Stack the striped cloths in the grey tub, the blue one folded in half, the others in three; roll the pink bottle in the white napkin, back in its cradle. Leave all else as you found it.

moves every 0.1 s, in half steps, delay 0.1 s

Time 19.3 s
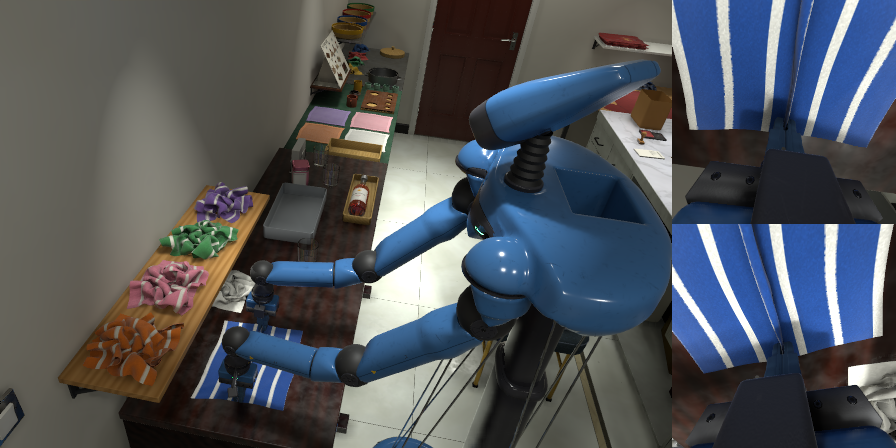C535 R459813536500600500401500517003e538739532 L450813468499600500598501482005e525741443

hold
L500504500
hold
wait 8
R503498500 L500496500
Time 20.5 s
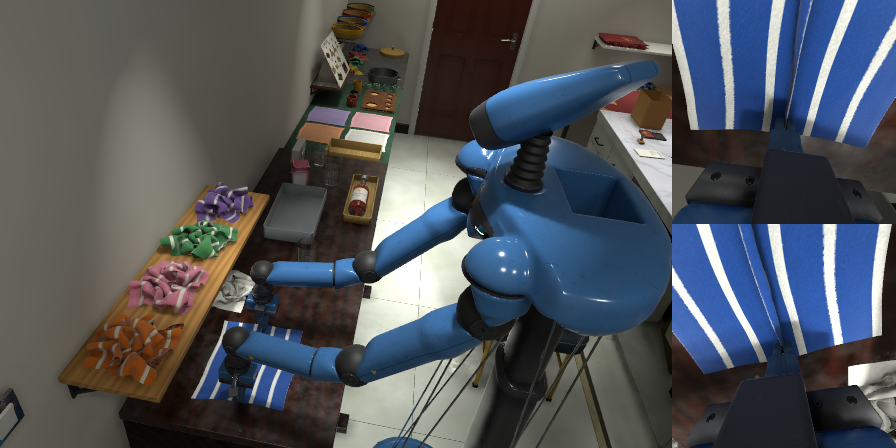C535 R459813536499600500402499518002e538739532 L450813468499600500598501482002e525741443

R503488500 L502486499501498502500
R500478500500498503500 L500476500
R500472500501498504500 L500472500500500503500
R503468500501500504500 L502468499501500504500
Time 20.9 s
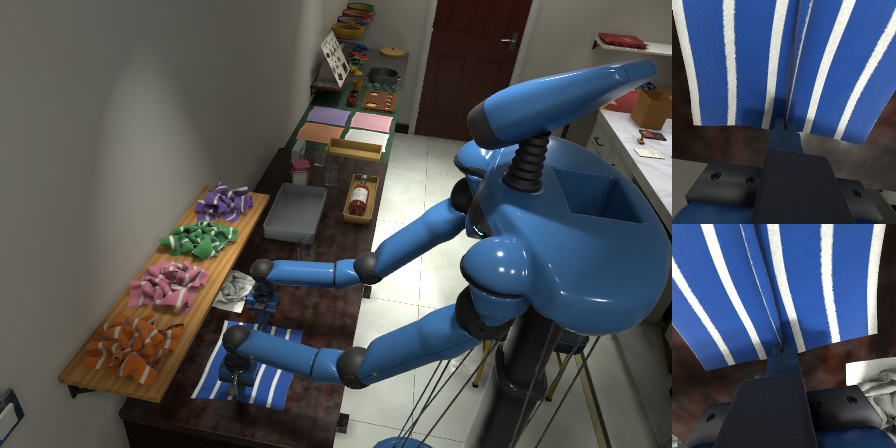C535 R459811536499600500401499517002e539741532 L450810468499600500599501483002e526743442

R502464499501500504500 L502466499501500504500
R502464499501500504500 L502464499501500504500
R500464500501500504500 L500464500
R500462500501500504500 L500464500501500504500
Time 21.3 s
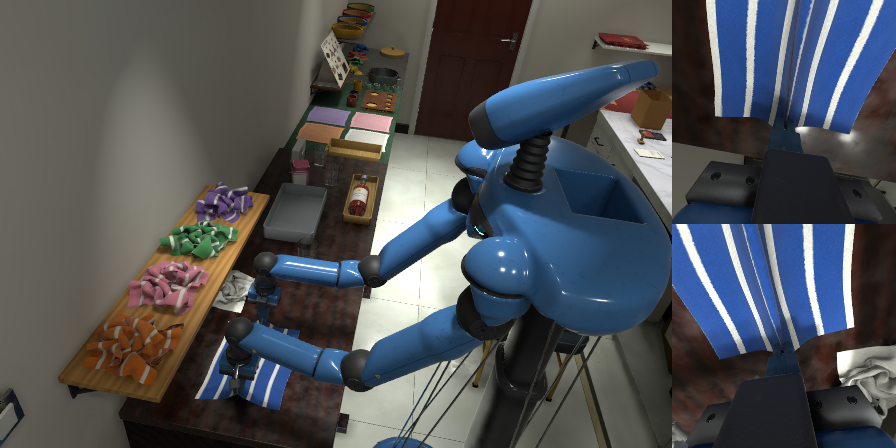C535 R460802536495600501402495517002e543744532 L450802468495600501598505483002e529745441

R501462502501500504500 L500460500502500506500
R503462500501500504500 L502462499501500504500
R503460500502500506500 L502460499499500506500
R502458499501500507500 L502460499501500507500
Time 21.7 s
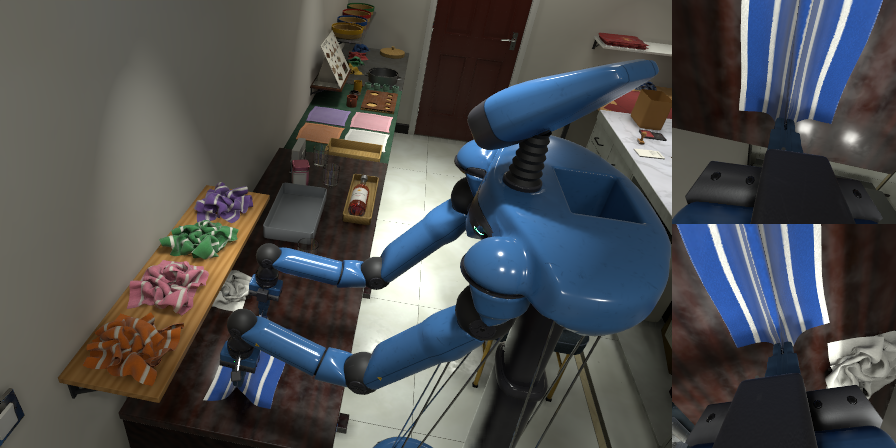C535 R460795536492600501402492517002e544745532 L450795468492600502598508483002e530746441

R500458500501500507500 L502458499501500507500
R503454500502500509500 L502454499502500509500
R504450499503500510500 L503450500503500510500
R506448501502500512500 L503448500502500512500
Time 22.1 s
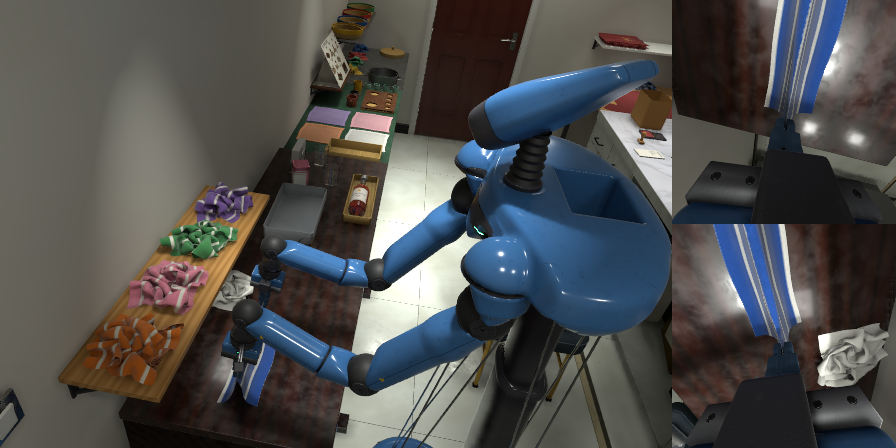C535 R460785536486599502402485516002e546746532 L451785468486599503598514483002e532747441

R504446499503500513500 L504446499502500512500
R504444499503500513500 L506444501503500513500
R506444501503500513500 L504444499503500513500
R506446501503500513500 L504446499503500513500
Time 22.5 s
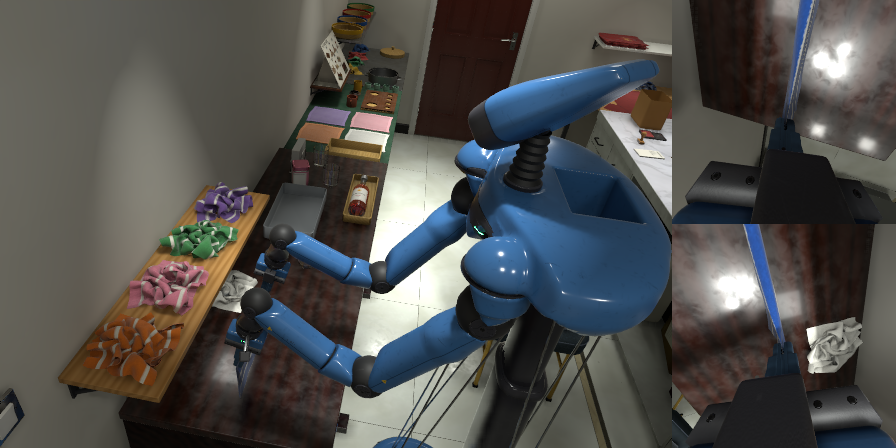C535 R461773536476597504404476516002e548748531 L451773468477597504596524484002e534748440

R504448499503500513500 L504448499501500514500
R504452499503500513500 L504452499501500514500
R504454499502500512500 L504454499502500512500
R504458499503500510500 L503458500503500510500
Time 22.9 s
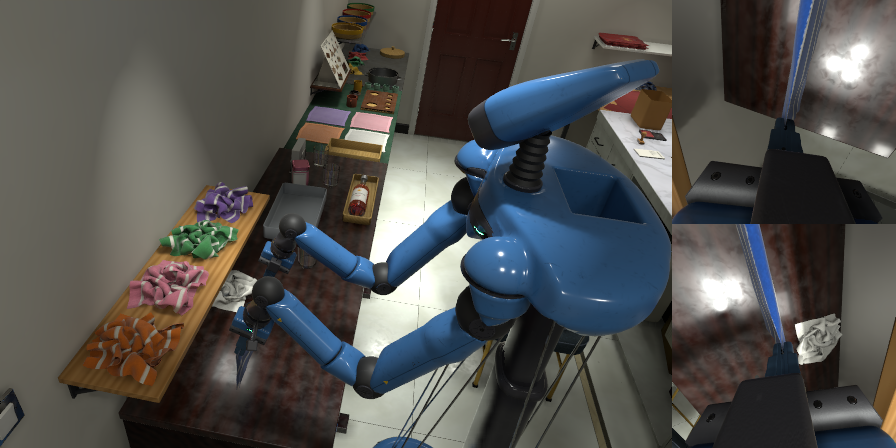C535 R462760536465594506408465515002e550749531 L453760468466594506592535484002e535749441

R503464500502500509500 L502464499502500509500
R502472499501500507500 L502470499501500507500
R502476499501500507500 L502476499501500507500
hold
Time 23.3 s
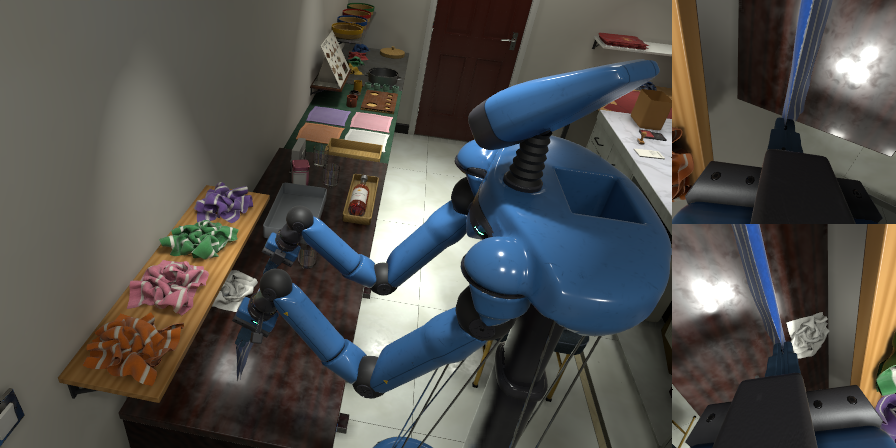C535 R463754536460592507410460515002e549749530 L453753468461592507590540484002e535749441

hold
L500498500
R500498500
hold
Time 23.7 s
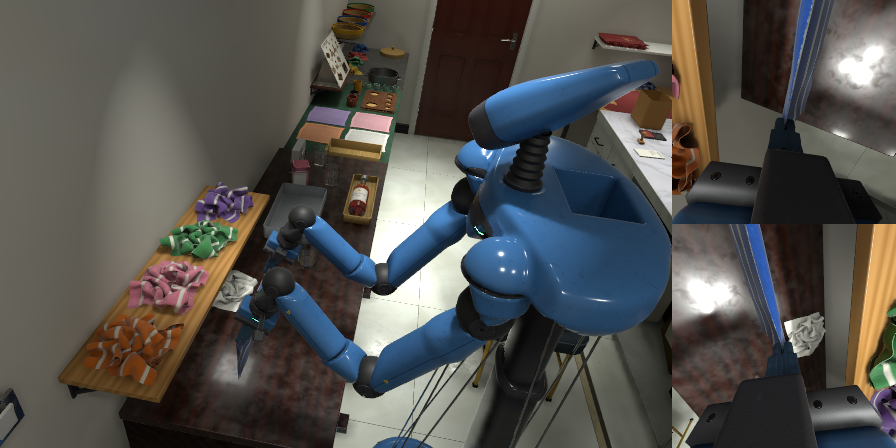C535 R463752536459591507410458515002e549749530 L453752468459591507590542485002e535749441

hold
hold
hold
R500498500
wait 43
B500498500
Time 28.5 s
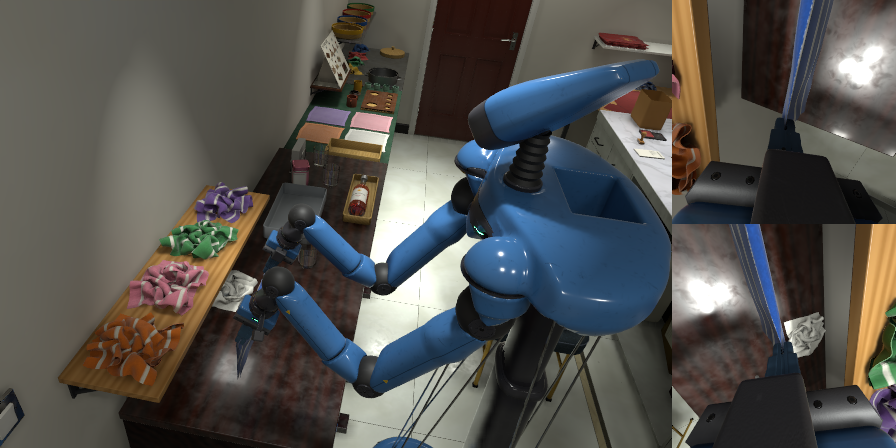C535 R463752536459591507410458515002e549749530 L453752468459591507590542485002e535749441

B501492499
L501500502 B502484498
B503477497
B504470496
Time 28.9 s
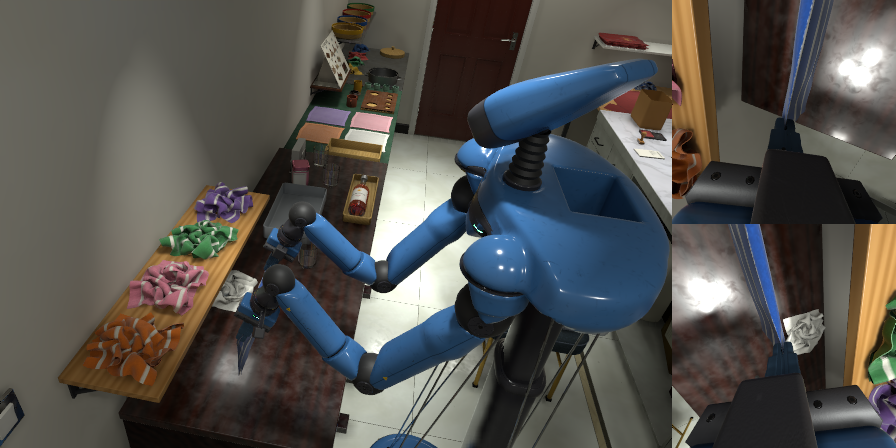C535 R463752540459591508410458515002e550749534 L453752472459591508590542484002e535749445

B504464496
B504459495
B505454494
B506449494
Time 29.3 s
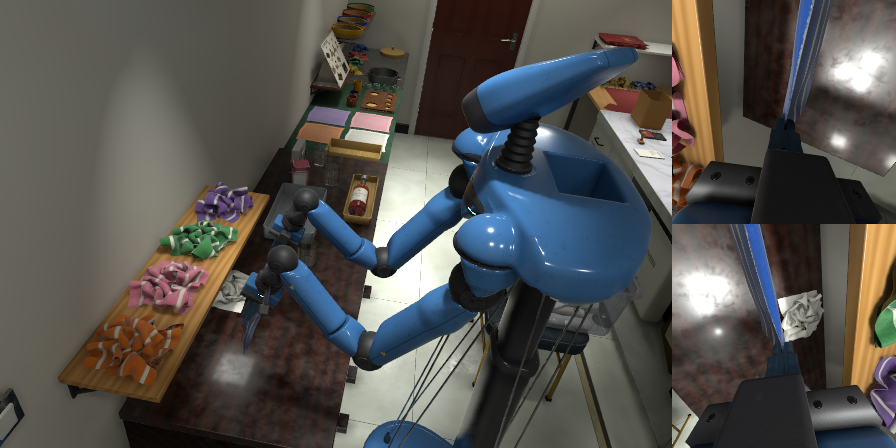C535 R465752560459591508411458517002e551749550 L454752492459591508589542483002e536749461

B506445494
B507441493
B507438492
B507435492
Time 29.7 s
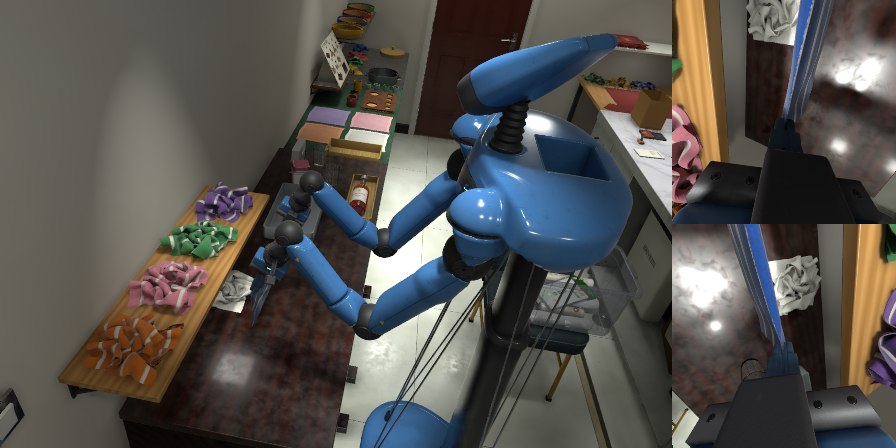C535 R468752588459591509411458518002e554749576 L456752520459591509589542481002e537749487

B507433492
B508433492
B508433492
B507433492
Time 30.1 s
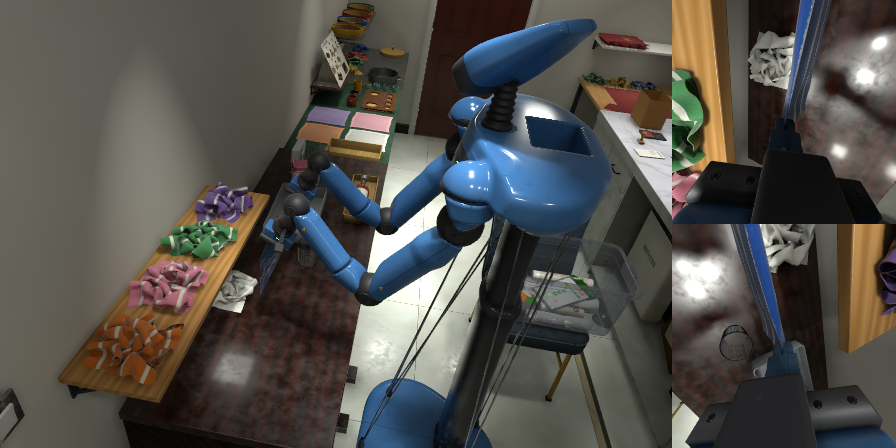C535 R474752626459591510412458521002e560749614 L460752559460591510588542479002e540749526

B507434492
B507436492
B507439492
B506442493
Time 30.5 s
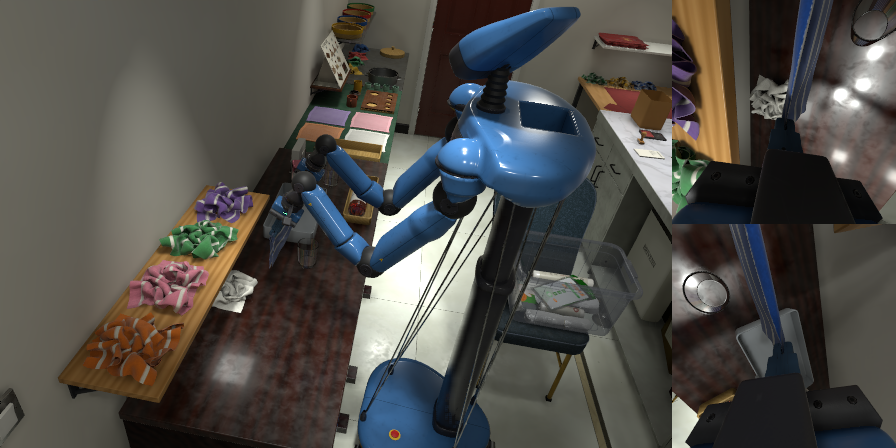C535 R479752654459591510412458523002e564749637 L463752587460591511588542477002e542749549

B506446493
B506451494
B505456495
B504461495
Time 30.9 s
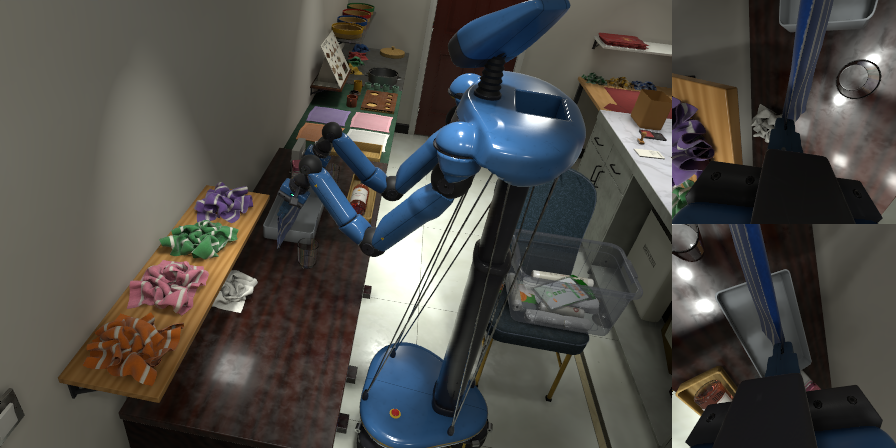C535 R484752680460591511413458525002e569749663 L467752614460591511587542475002e545749575

B504467496
B503473497
B502480498
B501487498
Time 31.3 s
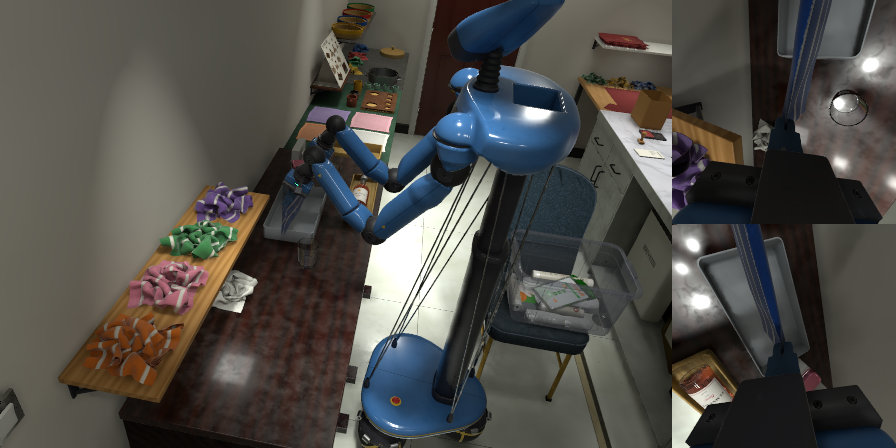C535 R487752696460591511413458526002e572749678 L470752630460591512587542474002e547749591

B501494499
hold
hold
hold
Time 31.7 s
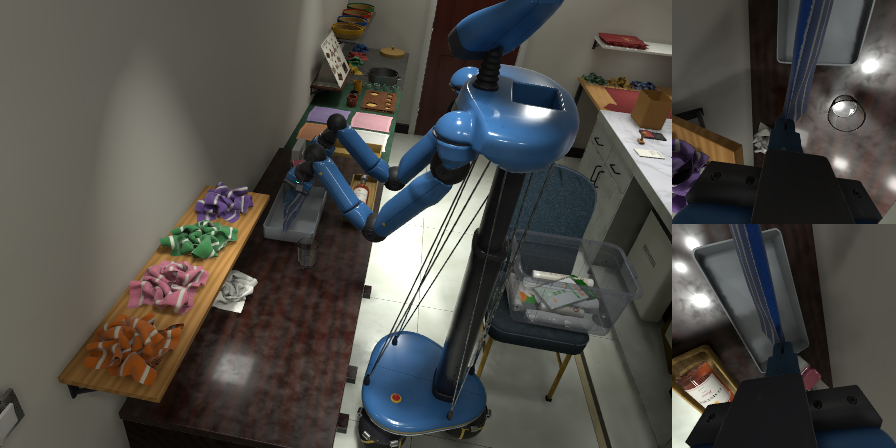C535 R488752698460591512413458526002e573749682 L470752632460591512587542474002e548749595

hold
hold
R497504512 L500502513
R492508522501498502500 L496508521501498502500
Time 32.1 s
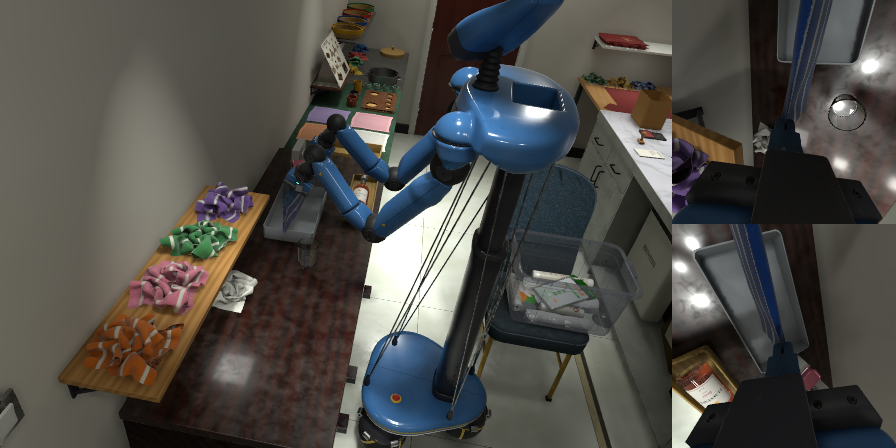C535 R488752698460591512413458526002e573749682 L470752632460591512587542474002e548749595

R487510528501496502500 L493510526501496502500
R485510532 L492512532
R484512538501498502500 L490512536500496503500
R482514542500496503500 L491514540500496503500
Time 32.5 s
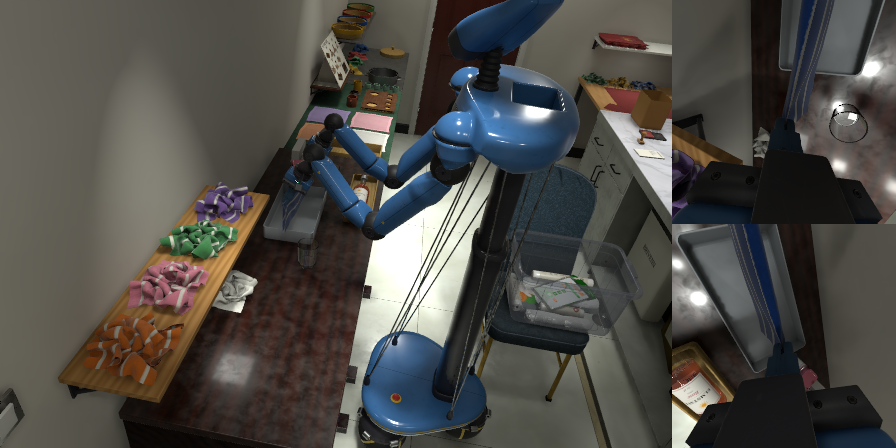C535 R485754705459591512413458524002e572748685 L468754638459591512587542476002e548748597

R482516545500494503500 L491516543501496502500
R483516547 L491516543502496503500
R481516546502496503500 L489516544501496504500
R479516547502496503500 L491516546500496503500
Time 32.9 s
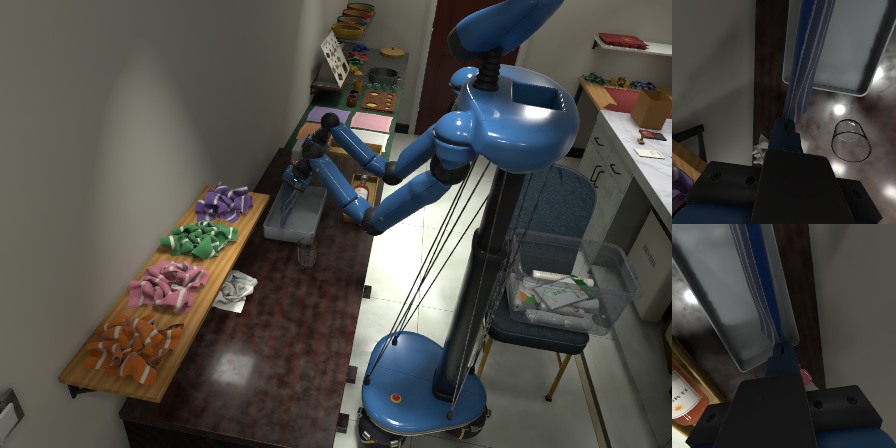C535 R480758715458590510412456521002e571747689 L466758648457590511587544479002e547746602

R479518547501496502500 L489516544501494502500
R481518546500496503500 L489516544501494502500
R481516546501496504500 L489516544501496502500
R482514545502494503500 L491514543502496503500
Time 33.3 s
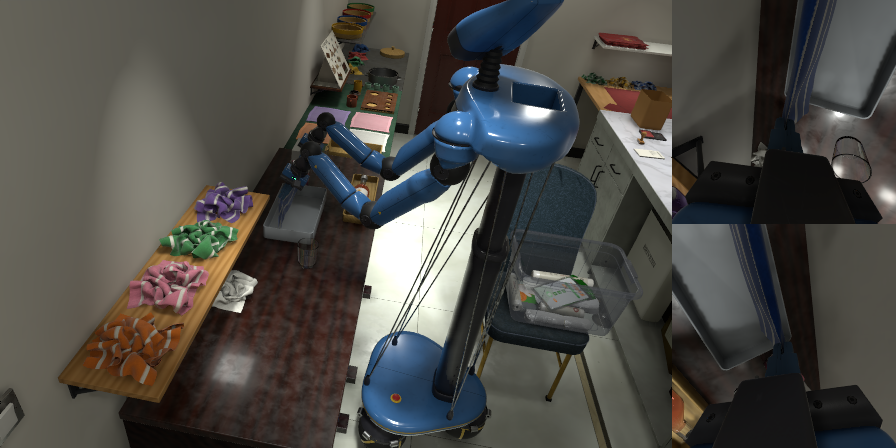C535 R475763726456589509413455517002e569743695 L463763659456589509588545483002e546742608

R484512541 L493514539502496503500
R486512537501496502500 L493514536501496502500
R485512532 L492510532
R488510530501498502500 L493510526500498503500
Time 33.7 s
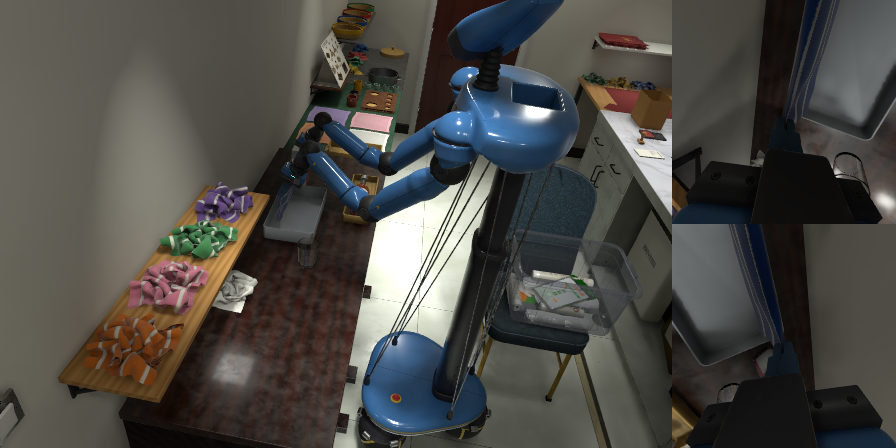C535 R472766734455589508412454514002e568741698 L461766667455589508588546486002e545740611

R492508525501498502500 L495508522
R494504518 L497506518501498502500
R497502510
L501498502
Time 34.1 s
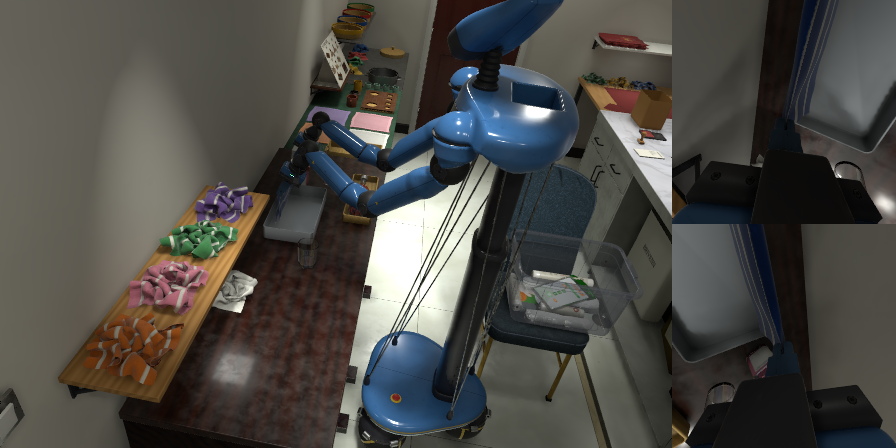C535 R470767739454588508412453513002e566739701 L460767671454588508587547487002e544737615

hold
hold
hold
R500498500
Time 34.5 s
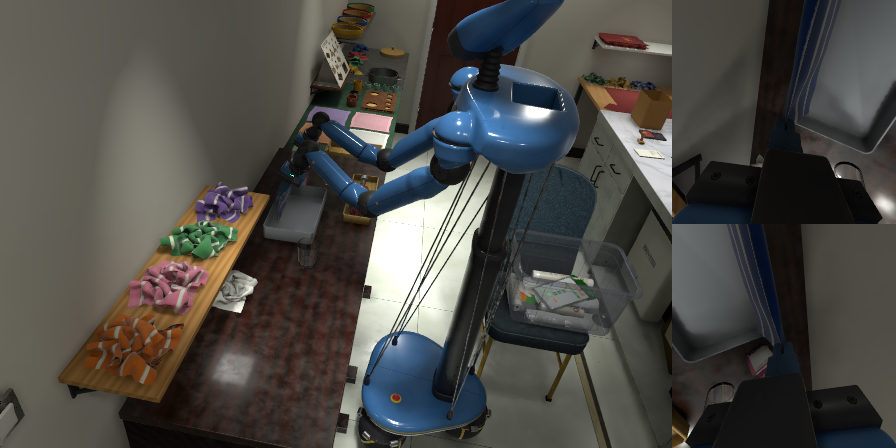C535 R470767739454588508412453513002e566739701 L460767671454588508587547487002e544737615

L499500498
hold
hold
hold
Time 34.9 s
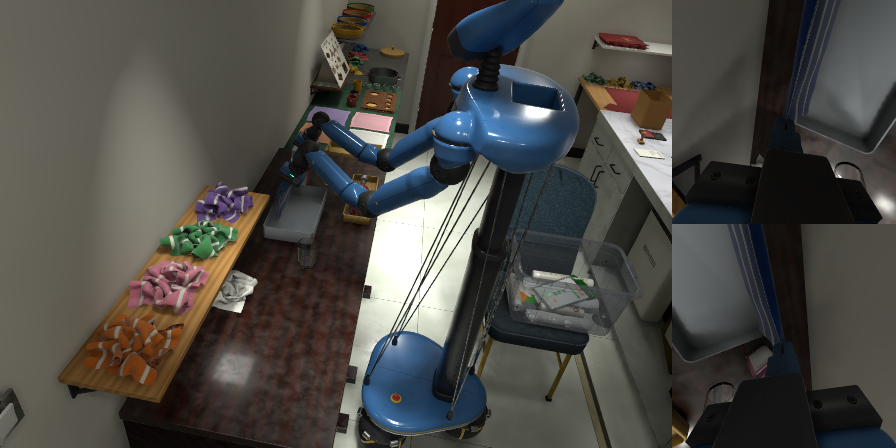C535 R470767739454588508412453513002e566739701 L460767671454588508587547487002e544737615

hold
hold
hold
hold
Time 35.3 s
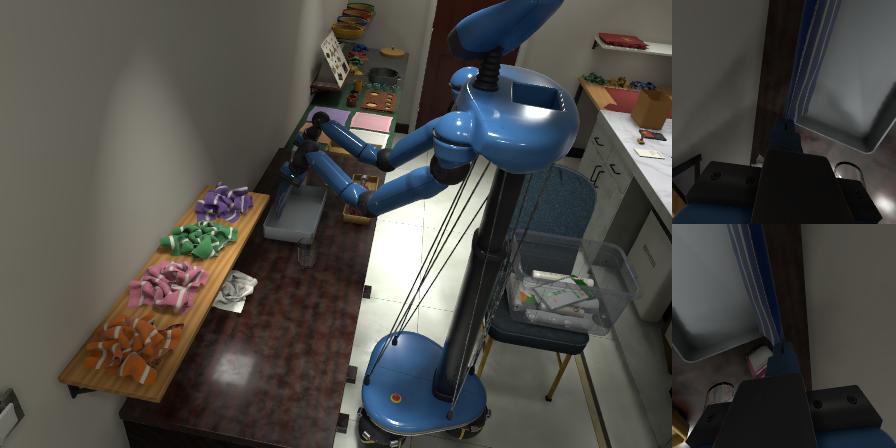C535 R470767739454588508412453513002e566739702 L460767671454588508587547487002e544737615

hold
R496504498 L496502498
R489508496500498500500 L491506495
R485508494 L487508493
R484510492 L485510494
R482512494500500503500 L483514495500498500500
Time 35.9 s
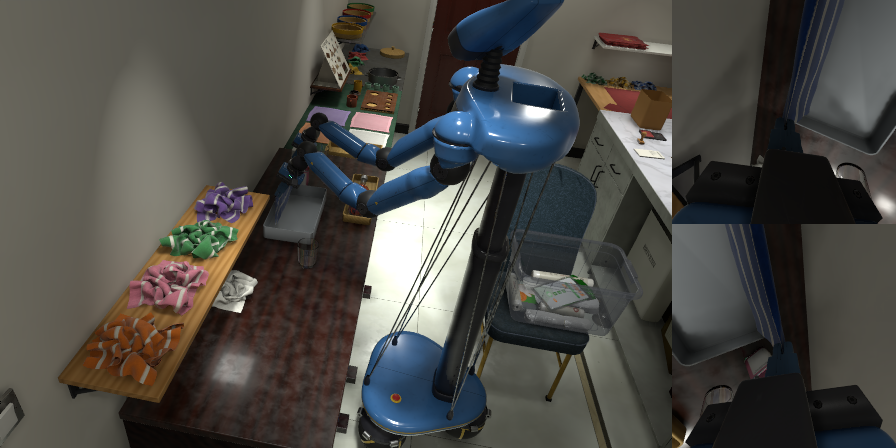C535 R468769738454589508412454512002e565738701 L458768670454588508587547487002e543737614

R482512494 L482514494
R485514494 L485514494
R487514493 L488514494
R491514495 L491514495
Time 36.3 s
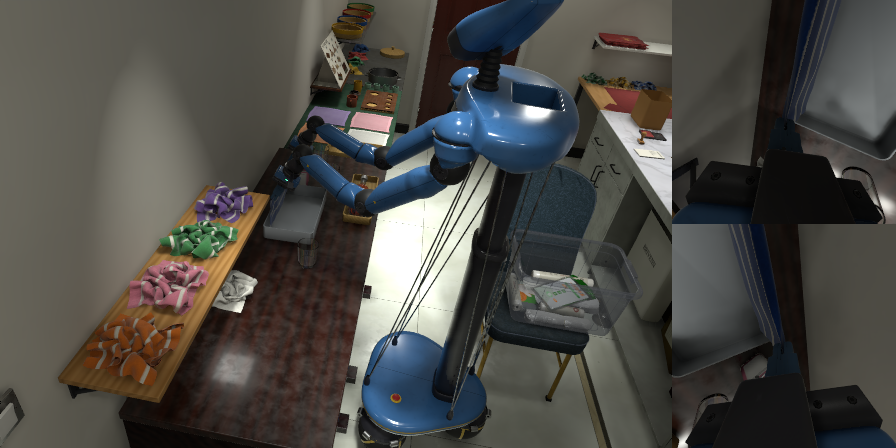C535 R464772737453588507413453512002e563736701 L454772669454588508588547488002e541735614

R495514497 L493514495
R499514496 L499514496
R505516496502500499500 L506516498500500500500
R509518498500500497500 L509516498500500497500
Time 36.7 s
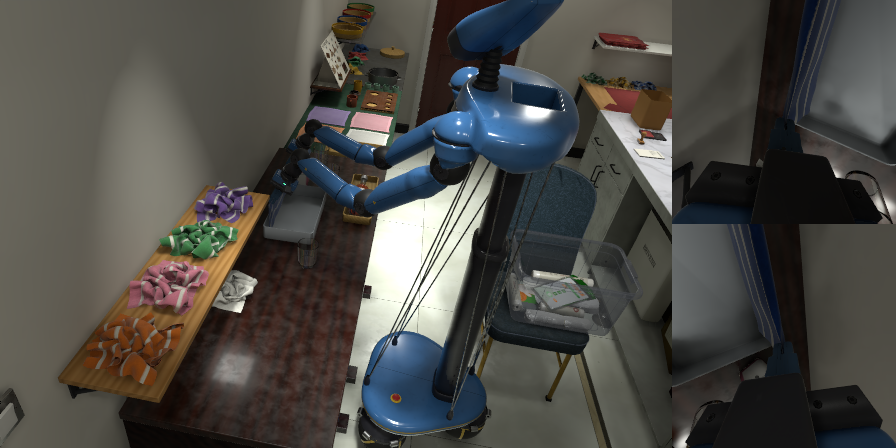C535 R462775736453588507413453512002e562736700 L453775668454588508588547488002e541736613

R512518498 L512518498
R514518499499500496500 L513520497499500496500
R514518499 L516520498
R516518498499500496500 L517518496499500496500
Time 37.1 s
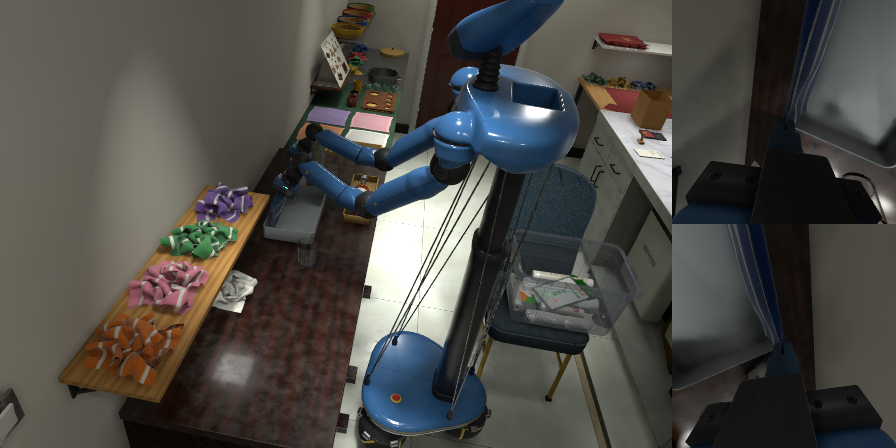C535 R465780735456589507412455512002e564737700 L455780668456589508589545488002e542737613

R519520498499500496500 L520518497499500496500
R522518498499500496500 L520518497499500496500
R525520496499500496500 L523520497499500496500
R526520494501500494500 L525518496498500494500
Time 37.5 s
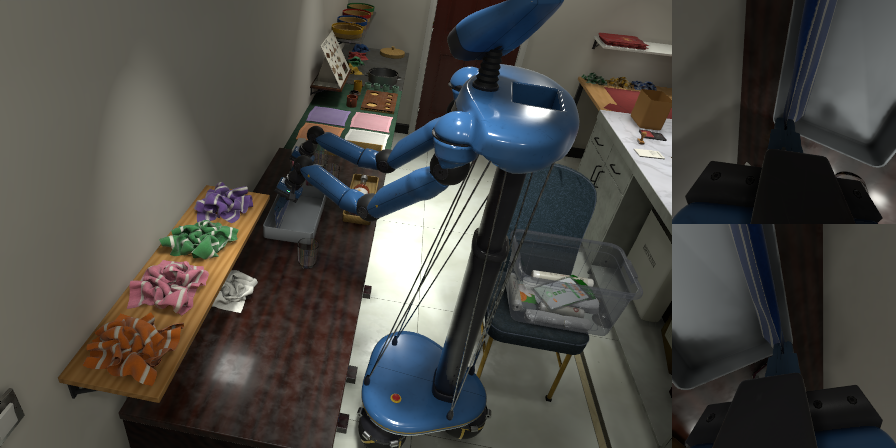C535 R468784735459591507410458513002e566739699 L459784667459591507590542488002e544739612

R526518494499500493500 L526518494499500493500
R526520494498500494500 L526520494499500493500
R525520496498500494500 L526522494498500494500
R523520494499498493500 L525520496498500494500
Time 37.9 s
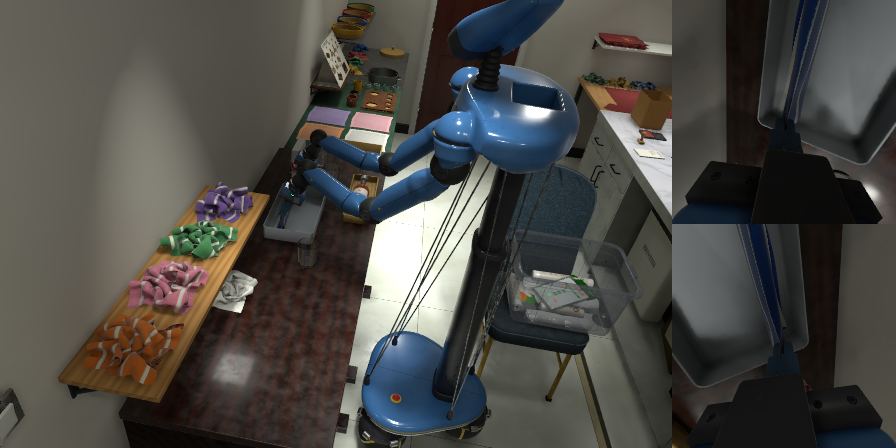C535 R474789734463593506408462513002e569742698 L465788666464593506592537487002e546741610

R525520496499498493500 L525520496499500493500
R526520494498500494500 L526520494499500493500
R526520494499500493500 L526522494499500493500
R526522494499500493500 L525522496499500493500
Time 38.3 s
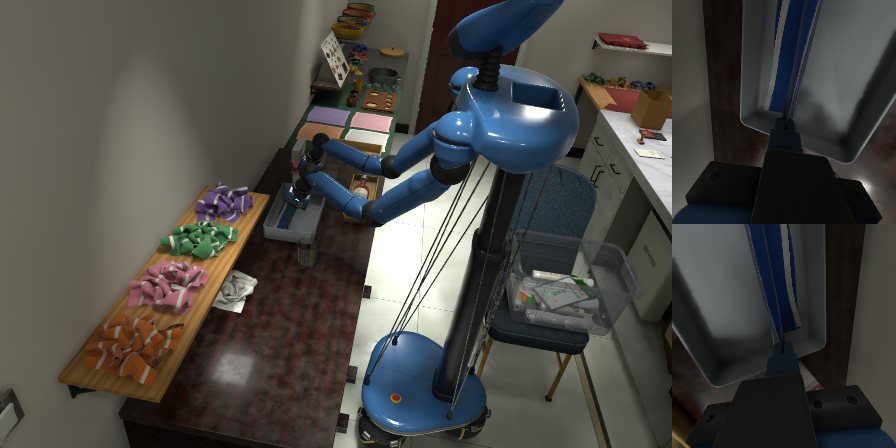C535 R480793733467594505406467513002e572744698 L470793665468595505594532487002e549743609

R525522496499500493500 L525522496499500493500
R523520497499500493500 L523520494498500494500
R522520495499500493500 L522518495498500494500
R520520497498500494500 L520520497499498493500
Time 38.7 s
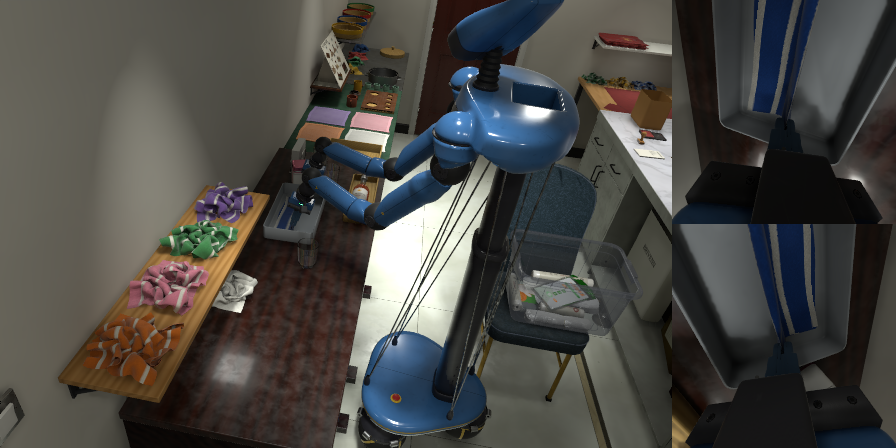C535 R485798732473596504405472513002e574746697 L475798664473596505595528486002e551745608

R520520497498500494500 L520520497499498493500
R520520497498500494500 L519520495498500494500
R519520495499500493500 L519520495499500496500
R519520495 L520520497499500496500
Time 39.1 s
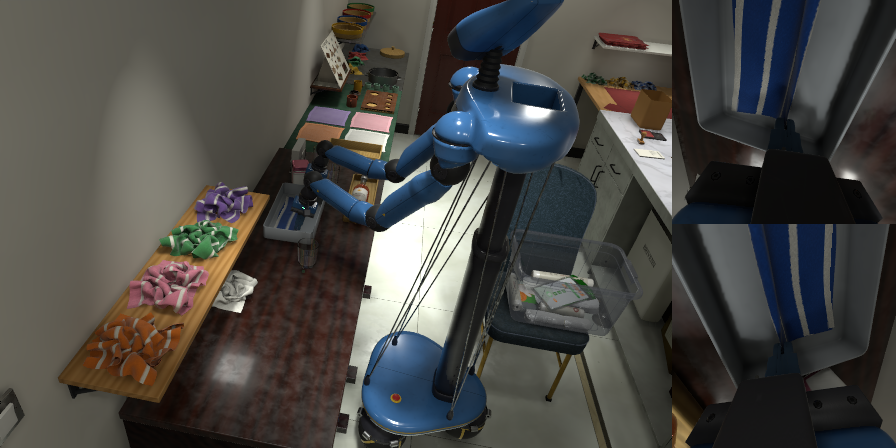C535 R489803731477597503404477513002e576748696 L480802663477597503596523487002e552746608

R517520496499500496500 L517520496499500496500
R516518498499500496500 L516518498501500494500
R514514499499500496500 L514516499501500494500
R512512498499500496500 L512512496499500496500
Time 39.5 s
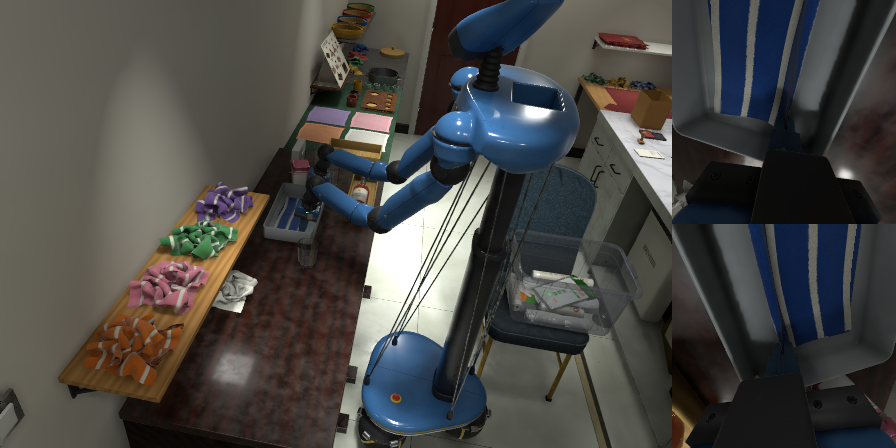C535 R494807730481598503403481513002e578749695 L484807663481598503597519487002e554748607

R509510498 L510510497
hold
hold
hold
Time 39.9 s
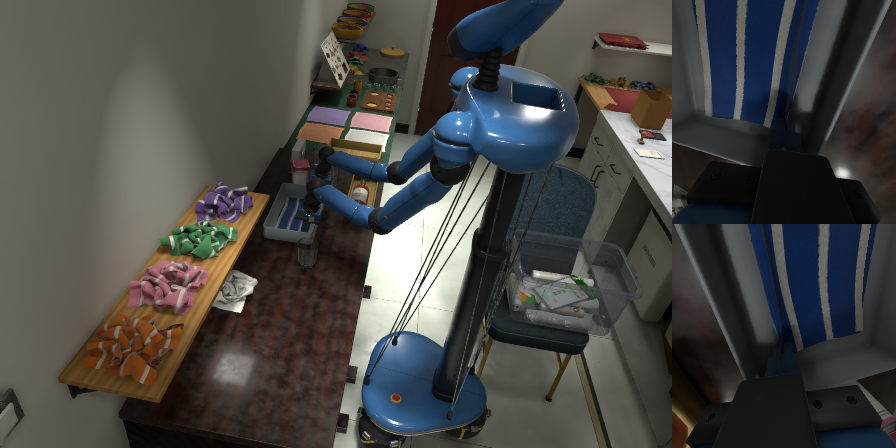C535 R495809730482598502403482514002e578749695 L486809662483598503598518487002e554748606

R502500499500500500518 L500498500500500500518
hold
R500500500
hold
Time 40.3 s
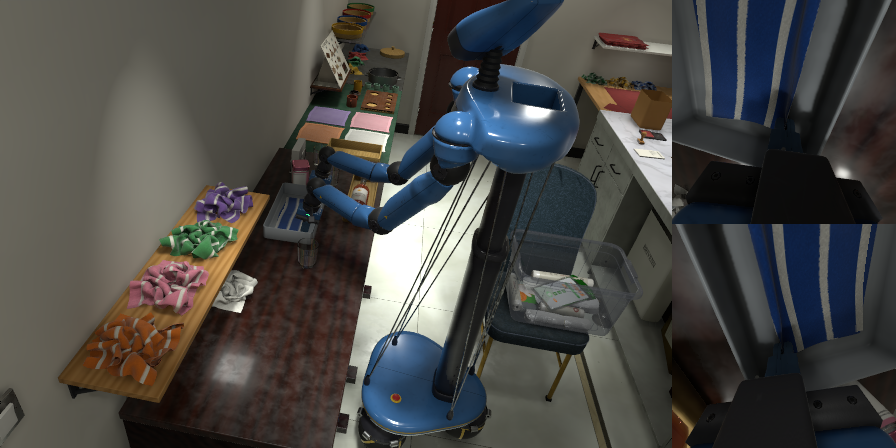C535 R495809730482598502403482514015e578749695 L486809662483598503597518486007e554748606

hold
L500500500
hold
R502496499 L500496500
R502492499 L502492499
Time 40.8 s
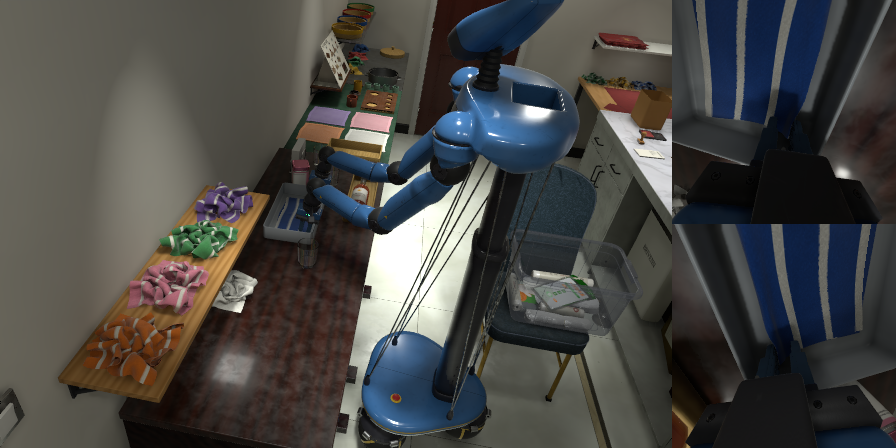C535 R495809730482598502403482514020e578749695 L486809662483598503598518487020e554748606

R503486500 L502486499
R503480500 L503480500
R503476500 L503476500
R503472500 L503474500
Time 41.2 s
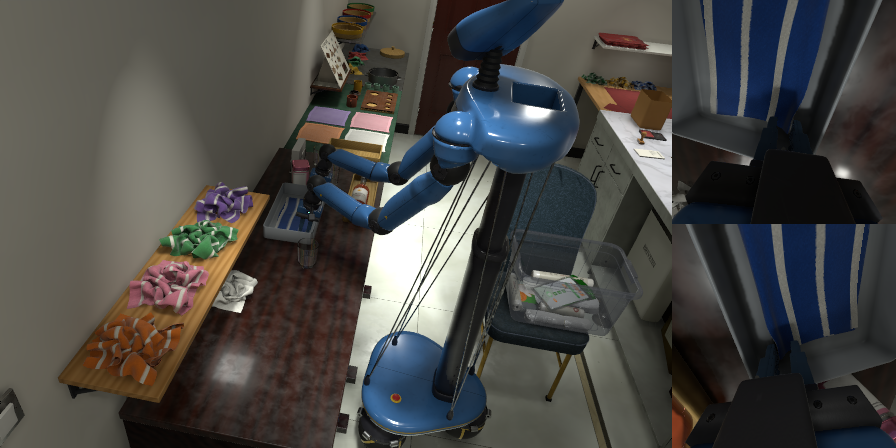C535 R495806730482598502403482514020e578750695 L486806662483598503598518487020e555748606

R503472500 L503472500
R502470499 L501470502
R502466499 L502466499
R503462500501500502500 L503460500500500503500
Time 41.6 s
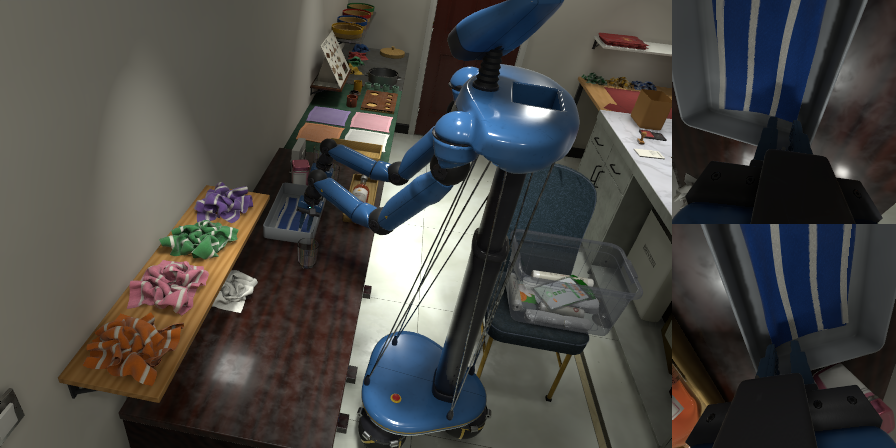C535 R496799730482598502403482514020e579750695 L486799662483598503597518487020e555748606

R506456501502500506500 L504456499499500506500
R507450499501500507500 L506452498501500507500
R506448498502500509500 L506448498502500509500
R506448498502500509500 L506448498502500509500
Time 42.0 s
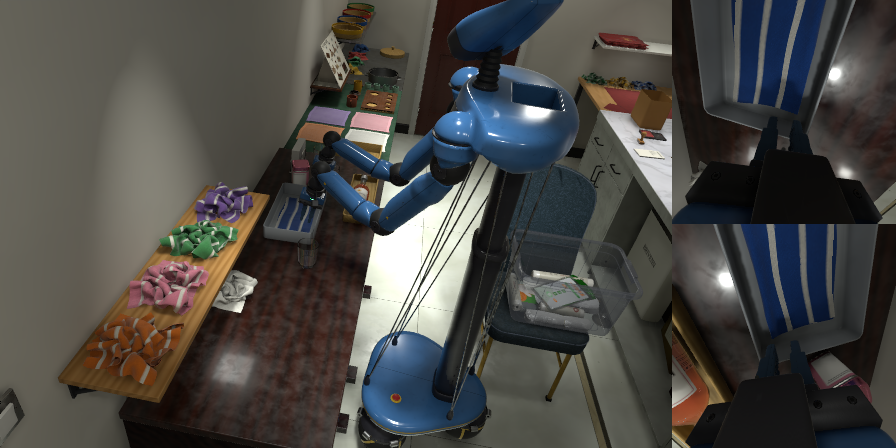C535 R497789730478597503403478513020e580751695 L487789662478598503597522487020e556749606

R506450498502500509500 L504450499502502509500
R504454499502502509500 L504456499502502509500
R504464499502502506500 L504464499501500507500
R502472499501500504500 L503472500499500506500
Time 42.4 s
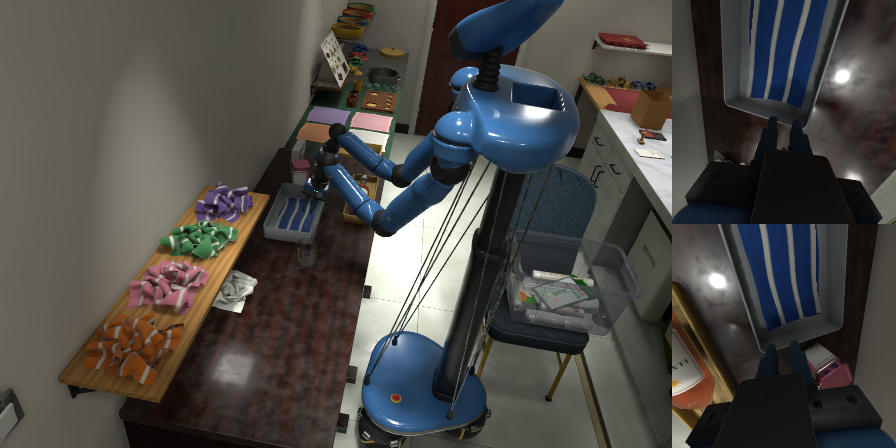C535 R498778730471596506405470514020e582752694 L488778662471596505595529486020e558750606

R502486499 L500484500
hold
R500500500
L500500500
B500501500
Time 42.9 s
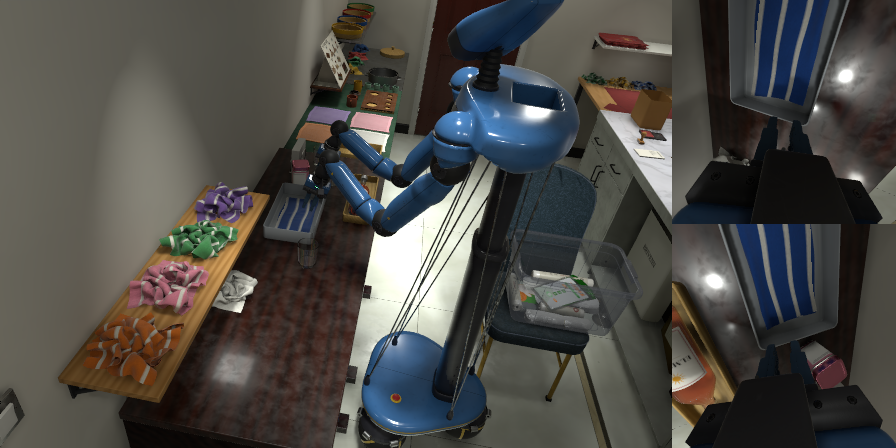C535 R498776730470595505406470514020e582752694 L488776662470595505594530486020e558750606

B500507503
B499519507
B498532511
B497542515
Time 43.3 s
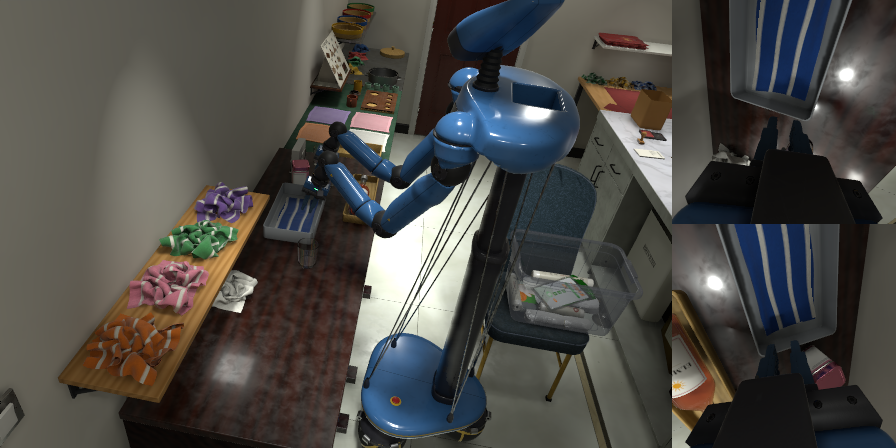C535 R496777725470595504406470513020e580752691 L487776657470595504594531487020e557750602

B497549519
B496554521
B496555520
B496551518
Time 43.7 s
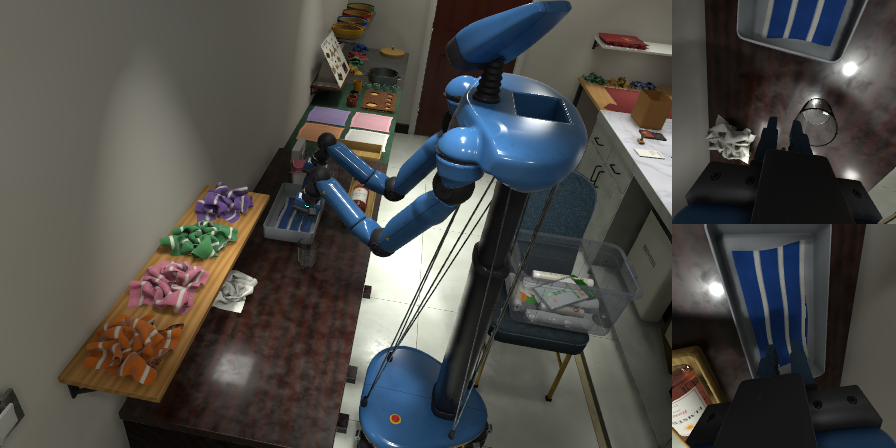C535 R485776693470595503405470507020e572752668 L480776624470595503595530493020e554750578

B497544516
B498536514
B498525510
B499512505
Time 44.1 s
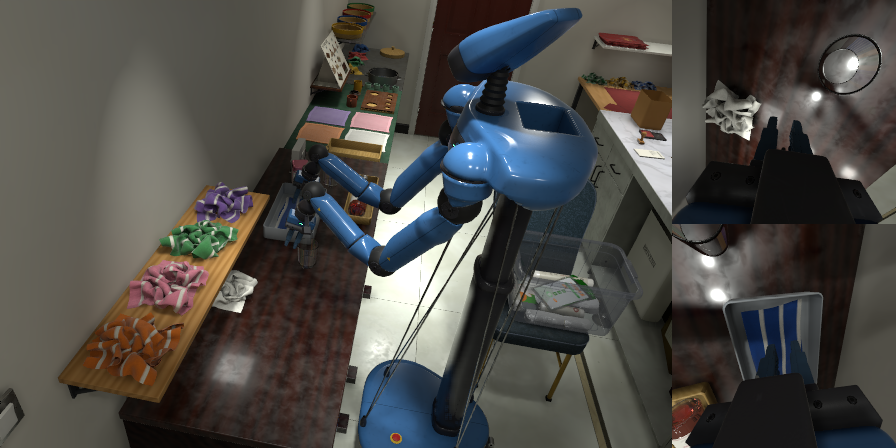C535 R478776667470595502405470502020e565752645 L476776599470595502595530497020e552750554

hold
hold
hold
hold
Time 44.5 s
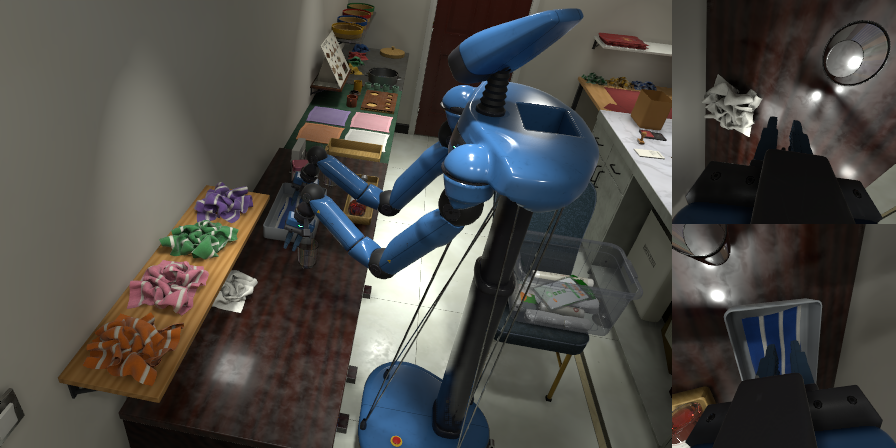C535 R477776666470595502405470502020e564752641 L476776598470595501595530498020e552750550

hold
hold
hold
hold
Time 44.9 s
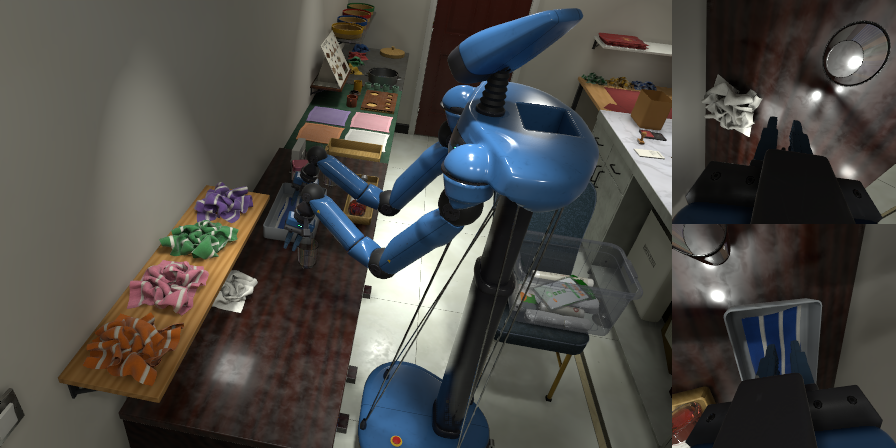C535 R477776665470595502405470502020e564752641 L475776597470595501595530498020e551750551

hold
R501500502 L500498503
R499490493497508502500 L499490496503496500500
R499482483494514505504 L496482488505490503504
